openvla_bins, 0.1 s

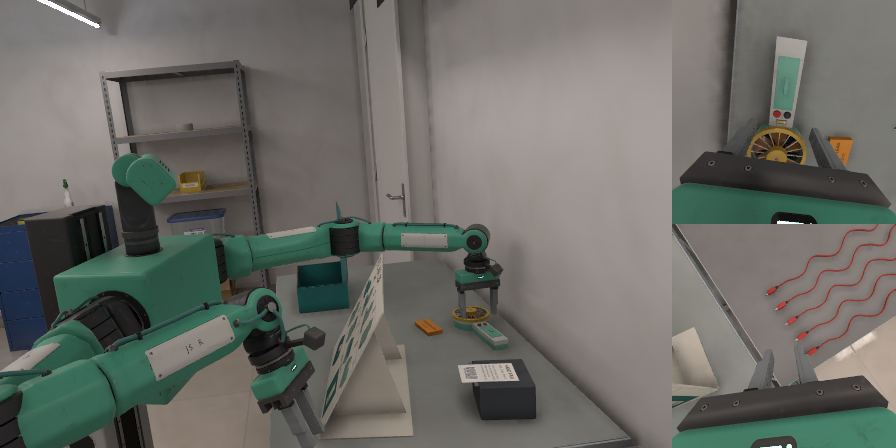R -38 324 842, 43 90 5, -32 21 -92, 30. L 396 243 1510, 9 98 20, -99 11 -13, 77. Base. Camera 647, -9 -97 -21

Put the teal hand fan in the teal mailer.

128 128 128 128 128 128 70 129 136 130 128 125 127 178 128 128 128
